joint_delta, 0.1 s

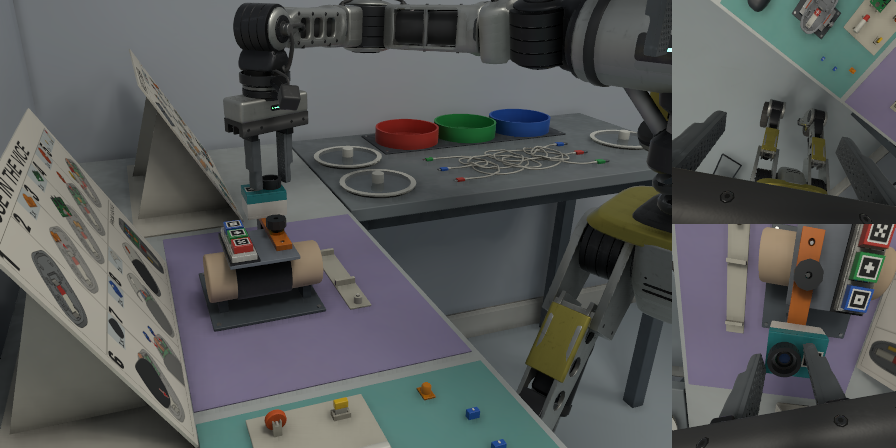R joints 77 80 -73 101 -91 95 113, 396 -428 154, 0 0 -100, 100 -3 0, 39. L joints 142 32 -110 94 -47 97 -122, 382 130 391, 0 0 -100, 0 -100 0, 110. Torso joints 345. Base. Camera 888 267 454, -61 -68 -41, -74 67 -1

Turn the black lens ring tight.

R491499510500498502195500 B500500500
